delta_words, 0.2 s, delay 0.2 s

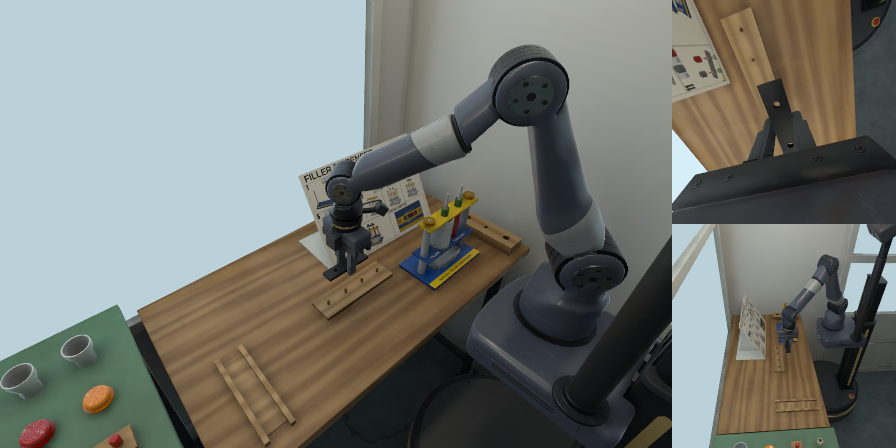R 7 603 617, -1 100 0, 64 1 -77, 27. Base. Camera 778, -2 62 79, 100 3 0

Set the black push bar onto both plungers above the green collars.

R right 82 up 39 away 35 tipaway 0 close 5 B500500500
